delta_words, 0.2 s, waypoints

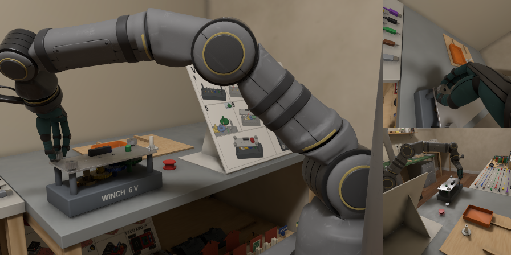R -266 186 652, 0 100 0, 7 0 100, 18, tips 13 26 104, 20 55 105, 6 56 104. Base. Camera 290, 0 20 98, 100 1 0

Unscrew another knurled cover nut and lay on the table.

R up 1 away 1 ccw 17 close 15t501505499i499498499m500500500 B500500500
